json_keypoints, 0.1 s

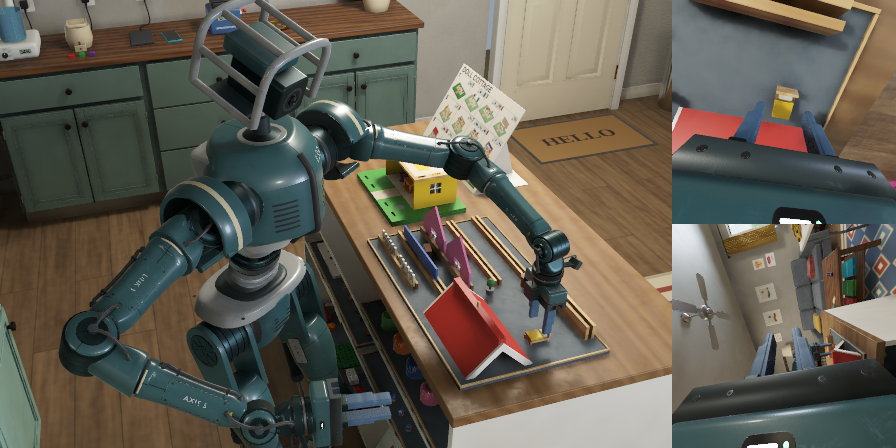R 489 -287 275, 74 68 -1, -1 0 -100, 24. L 558 313 65, 0 0 -100, 76 -65 0, 52. Base. Camera 943 -1068 1213, -48 69 -54, 83 56 -2
{"right": {"points": [400.7, -367.8, 275.7, 489.4, -286.7, 296.5, 489.0, -286.8, 252.8]}, "left": {"points": [557.7, 312.8, 185.5, 585.4, 289.6, 65.5, 530.9, 336.2, 65.4]}, "base": [0.0, 0.0, 0.000]}

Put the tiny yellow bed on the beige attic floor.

{"left": {"points": [557.7, 312.9, 183.2, 585.5, 289.9, 63.3, 530.8, 336.3, 63.2]}}
